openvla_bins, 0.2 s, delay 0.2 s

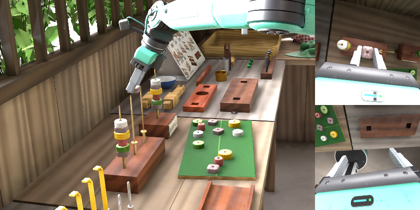R 315 -278 1686, 6 94 32, 17 -33 93, 110. L -64 -53 1261, -42 80 43, 29 -33 90, 30. Camera 608, -6 -94 -32

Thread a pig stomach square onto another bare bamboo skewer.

128 128 128 128 128 128 255 128 135 130 128 128 128 63
